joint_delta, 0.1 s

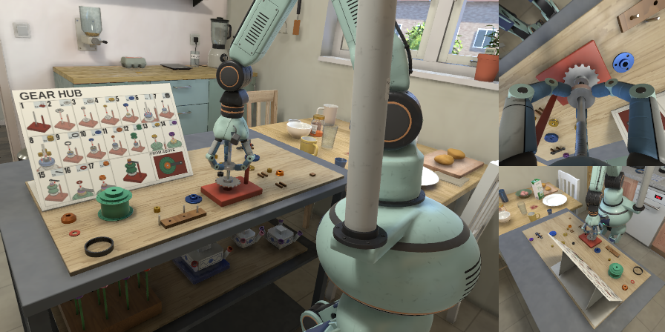R joints -20 15 130 -7 27 2, 325 123 96, 1 0 -100, 91 41 1, 33, tips 0 -25 132, 21 12 132, -21 12 131. Torso joints 264. Base. Camera -295 715 466, 62 -68 -39, -71 -70 8

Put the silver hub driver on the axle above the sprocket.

R500500501500499501485t500510495i488492493m511493493 B500500500
